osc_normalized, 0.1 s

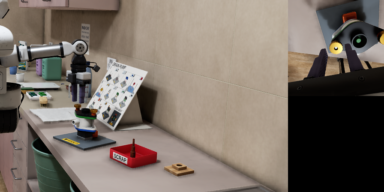R 621 266 1082, 1 0 -100, 28 -96 0, 38. Base. Camera -60 -1390 1434, 51 84 -18, 86 -51 6

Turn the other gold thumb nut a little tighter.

[0.000, 0.001, -0.025, 0.000, 0.000, 0.000, 0.31, 0.000, 0.000, 0.000]
